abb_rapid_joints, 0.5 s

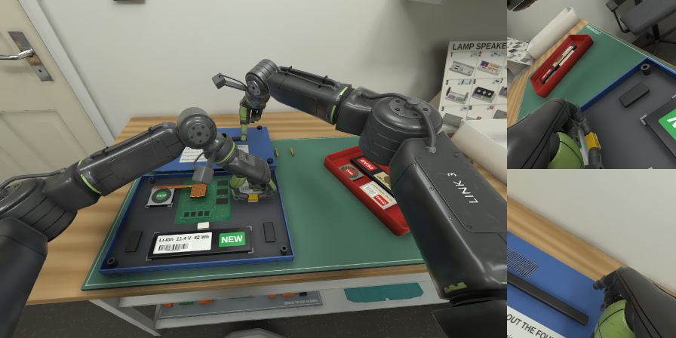R joints 97 13 -95 54 79 -60 52, 686 -48 836, -4 18 -98, 100 -5 -5, 68, tips 15 -11 123, 15 101 125, 6 44 75, -10 40 66, -22 39 59. L joints 78 21 -72 97 94 -70 -22, 422 -49 803, -1 0 -100, 6 100 0, 10, tips 18 -29 107, 18 -64 108, 6 -45 63, -10 -43 55, -22 -42 50. Torso joints 228. Base. Head -7 43. Camera 105 -10 1203, 72 -9 -68, -12 -99 0
T_ROB_R: MoveAbsJ [97.1,12.7,-95.4,53.7,78.7,-60.3,52.3], vmax, fine, tool0;
T_ROB_R: g_MoveTo 68.0;
T_ROB_R: Set_thumb [15.1,-10.6,123.5];
T_ROB_R: Set_index [15.3,101.0,125.2];
T_ROB_R: Set_middle [5.7,43.9,74.9];
T_ROB_R: Set_ring [-9.8,39.9,66.1];
T_ROB_R: Set_little [-21.5,39.1,59.5];
T_ROB_L: MoveAbsJ [77.7,21.5,-71.6,96.7,93.5,-70.5,-21.6], vmax, fine, tool0;
T_ROB_L: g_MoveTo 10.2;
T_ROB_L: Set_thumb [17.6,-29.0,106.9];
T_ROB_L: Set_index [18.2,-63.5,107.9];
T_ROB_L: Set_middle [6.3,-44.9,62.9];
T_ROB_L: Set_ring [-10.0,-43.2,55.3];
T_ROB_L: Set_little [-22.2,-41.5,50.4];
Set_torso [228.5];
Set_base [0.0,0.0,0.0];
Set_head [-7.1,43.0];

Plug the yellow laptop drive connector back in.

T_ROB_R: MoveAbsJ [96.9,12.7,-94.9,53.6,78.4,-60.5,52.2], vmax, fine, tool0;
T_ROB_R: g_MoveTo 33.9;
T_ROB_R: Set_thumb [15.3,15.0,108.2];
T_ROB_R: Set_index [15.3,78.8,107.5];
T_ROB_R: Set_middle [5.7,44.0,74.4];
T_ROB_R: Set_ring [-9.8,40.0,65.6];
T_ROB_R: Set_little [-21.4,39.1,59.5];
T_ROB_L: MoveAbsJ [78.5,21.4,-71.1,96.7,94.2,-71.2,-21.1], vmax, fine, tool0;
T_ROB_L: g_MoveTo 22.6;
T_ROB_L: Set_thumb [16.5,-19.4,106.0];
T_ROB_L: Set_index [16.9,-74.2,107.3];
T_ROB_L: Set_middle [6.3,-43.9,67.9];
T_ROB_L: Set_ring [-10.0,-41.2,59.3];
T_ROB_L: Set_little [-21.2,-39.5,52.4];
